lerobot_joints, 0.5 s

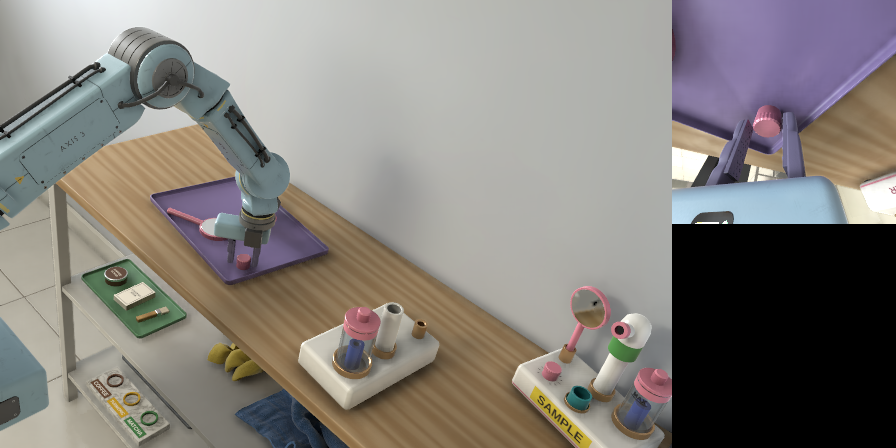R joints -1 56 -5 86 -5 44 122, 646 -18 25, 0 0 -100, 64 -77 0, 37. Torso joints 542. Base. Camera -111 -779 818, 67 51 -53, 68 -72 17
{"j1.pos": -1.2, "j2.pos": 55.9, "j3.pos": -4.8, "j4.pos": 86.4, "j5.pos": -5.3, "j6.pos": 44.1, "j7.pos": 122.3, "grip.pos": 51, "t1.pos": 542.1, "forward.pos": 0.0, "left.pos": 0.0, "turn_left.pos": 0.0}

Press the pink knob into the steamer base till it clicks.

{"j1.pos": -1.4, "j2.pos": 56.2, "j3.pos": -4.7, "j4.pos": 87.1, "j5.pos": -4.6, "j6.pos": 42.5, "j7.pos": 122.7, "grip.pos": 26, "t1.pos": 542.1, "forward.pos": -0.1, "left.pos": 0.0, "turn_left.pos": 0.0}
